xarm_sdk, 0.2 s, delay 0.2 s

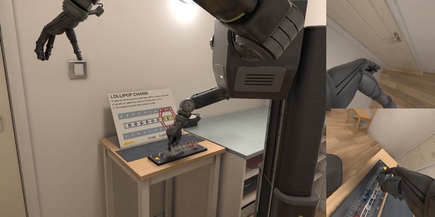R 249 -316 47, -11 -9 -99, 76 63 -14, 0, tips 28 66 79, 23 88 103, 5 34 53, -8 32 50, -18 32 46. L 568 70 461, 0 0 -100, -100 0 0, 81, tips 13 10 103, 18 -89 104, 3 -89 105, -11 -90 102, -24 -88 86. Base. Camera 238 682 466, 7 -97 -23, -100 -8 1
right.set_servo_cartesian([249.2, -315.8, 46.9, -171.9, 0.2, 129.7])
right.set_gripper_position(0)
right.move_thumb(27.6, 65.9, 79.3)
right.move_index(23.3, 88.1, 103.1)
right.move_middle(4.7, 33.6, 53.4)
right.move_ring(-8.0, 31.9, 49.7)
right.move_little(-18.1, 31.5, 46.2)
left.set_servo_cartesian([568.0, 70.2, 460.9, 179.9, 0.1, -90.0])
left.set_gripper_position(850)
left.move_thumb(12.6, 10.3, 103.3)
left.move_index(17.7, -89.0, 104.3)
left.move_middle(3.3, -89.5, 105.3)
left.move_ring(-10.5, -90.1, 102.1)
left.move_little(-23.6, -87.9, 85.7)
base.move(0.0, 0.0, 0.0)

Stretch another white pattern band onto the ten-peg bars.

right.set_servo_cartesian([259.9, -317.8, 45.4, -171.9, 0.2, 129.7])
right.move_thumb(28.0, 65.8, 79.9)
right.move_index(25.2, 95.0, 101.0)
right.move_middle(4.7, 33.6, 53.3)
right.move_ring(-8.2, 31.1, 50.2)
right.move_little(-17.9, 31.1, 46.1)
left.set_servo_cartesian([568.5, 70.7, 460.6, 179.9, 0.1, -90.0])
base.move(0.0, 0.1, 0.0)
